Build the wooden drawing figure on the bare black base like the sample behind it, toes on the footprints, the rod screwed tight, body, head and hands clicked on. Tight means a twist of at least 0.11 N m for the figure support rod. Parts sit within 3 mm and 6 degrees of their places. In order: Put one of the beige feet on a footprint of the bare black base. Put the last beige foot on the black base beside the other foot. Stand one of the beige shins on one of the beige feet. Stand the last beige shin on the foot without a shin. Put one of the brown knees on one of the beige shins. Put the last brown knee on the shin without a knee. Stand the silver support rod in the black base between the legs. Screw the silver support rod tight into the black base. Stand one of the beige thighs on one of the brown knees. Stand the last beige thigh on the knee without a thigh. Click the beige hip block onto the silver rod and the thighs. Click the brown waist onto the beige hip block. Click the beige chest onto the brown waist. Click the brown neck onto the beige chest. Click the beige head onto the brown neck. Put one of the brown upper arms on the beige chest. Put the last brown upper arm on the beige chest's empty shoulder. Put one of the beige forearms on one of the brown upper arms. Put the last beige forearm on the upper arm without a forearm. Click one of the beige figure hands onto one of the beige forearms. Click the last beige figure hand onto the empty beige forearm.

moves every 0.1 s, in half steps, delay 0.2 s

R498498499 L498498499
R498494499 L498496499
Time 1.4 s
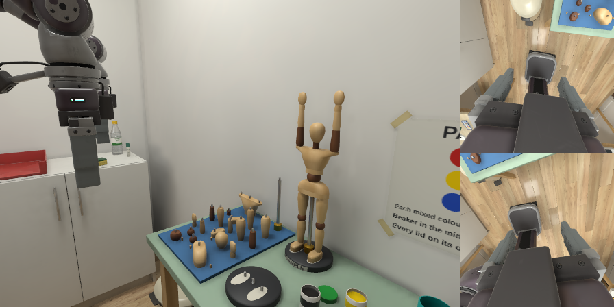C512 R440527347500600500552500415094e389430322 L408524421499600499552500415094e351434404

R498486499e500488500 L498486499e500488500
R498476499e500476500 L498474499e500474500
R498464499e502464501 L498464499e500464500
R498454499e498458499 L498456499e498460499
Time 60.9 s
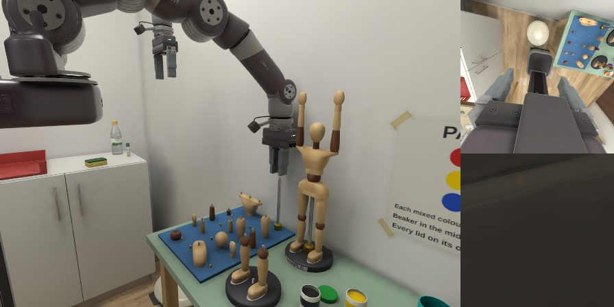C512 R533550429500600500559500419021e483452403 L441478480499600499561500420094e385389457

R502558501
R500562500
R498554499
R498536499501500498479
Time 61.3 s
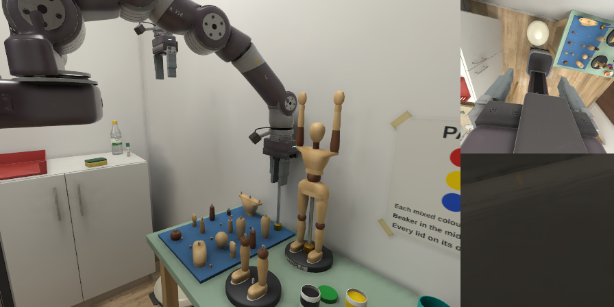C512 R534561429499600500559500419021e484462404 L441478480499600499561500420094e385389457

R496518498
hold
hold
R498498499
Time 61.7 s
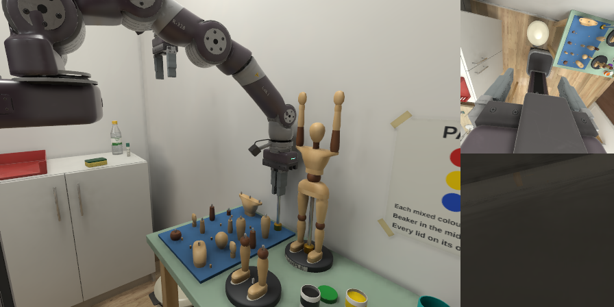C512 R534566429500600501559500419009e485466404 L441478480499600499561500420094e385388457

R498474499
R495444496500496500500
R478418476500474500500
R457410452498450499500
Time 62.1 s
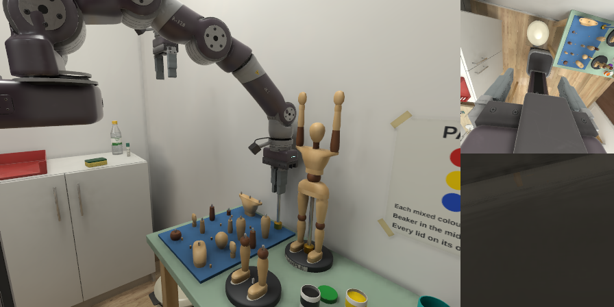C512 R534561428500600501560500420009e484461404 L441478480499600499561500420094e385389457

R440420434497432501500
R432436429499424502500
R428454427499420502500
R426466428497420503500
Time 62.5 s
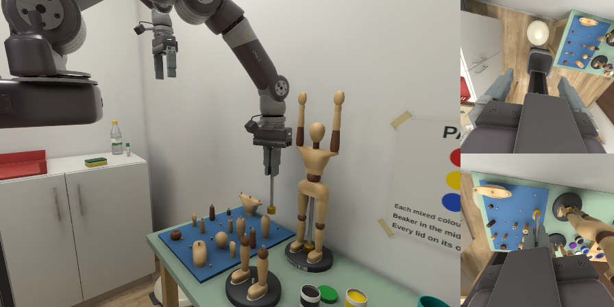C512 R521544414501600501592499460009e478439396 L441478480499600499561500420094e385389457

R422476427497420503500
R422482427499418502500
R425484426499418502500
R430484424497418501500
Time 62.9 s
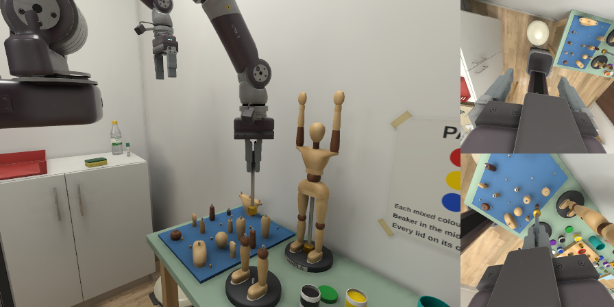C512 R506540399500600501598500518009e469426388 L441478480499600499561500420094e385389457

R446484415497418501500
R467488406499418502500
R490500399499422502500
R509516398500428500500
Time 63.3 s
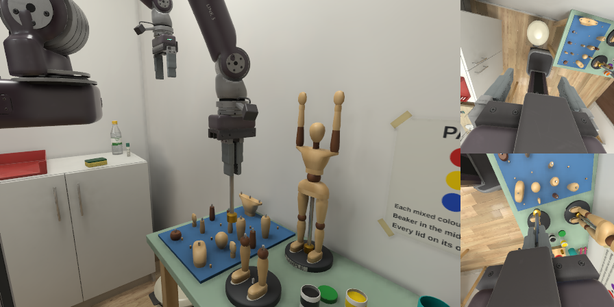C512 R497538383500600501576500565009e464420378 L441478480499600499561500420094e385389457

R521546411498442499500
R524570430498458499500
R515572459498476499500
R507558483499490497500
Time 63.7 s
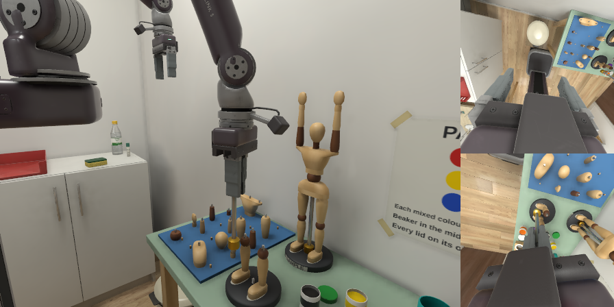C512 R502547365499600501542500591009e471428367 L441478480499600499561500420094e385389457

R513542505499496497500
R524530521
R532514526
R533504524
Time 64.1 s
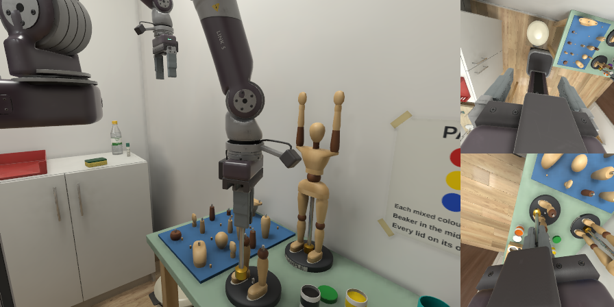C512 R506557365499600500538500593009e476437367 L441478480499600499561500420094e385389457

R522504515
R508508507
R501504503
hold
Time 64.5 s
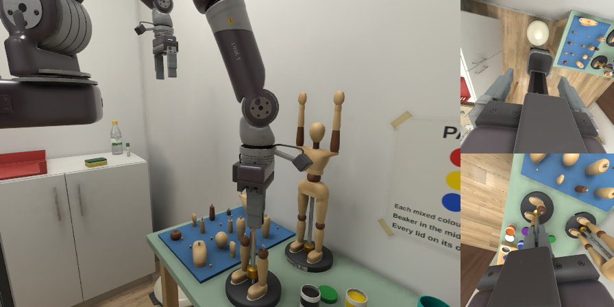C512 R511560369499600500538500593009e479441369 L441478480499600499561500420094e385389457

R496498500
hold
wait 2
R498500499
R496504498
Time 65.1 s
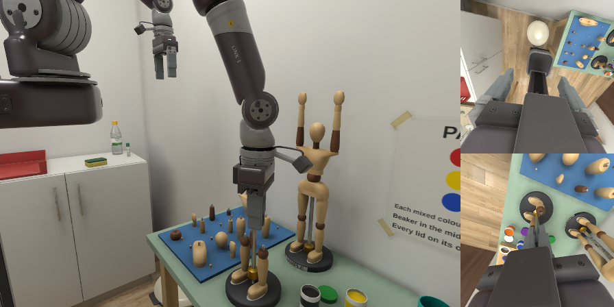C512 R511560369499600500538500593009e479441369 L441478480499600499561500420094e385389457

R496510498
R496512498
hold
R497500501
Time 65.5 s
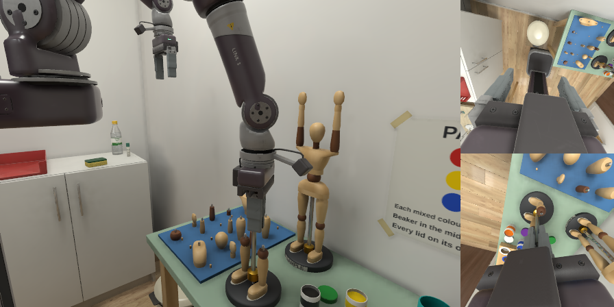C512 R510562368499600500538500593009e479443369 L441478480499600499561500420094e385389457

hold
hold
R497500501
R498504499500508500500
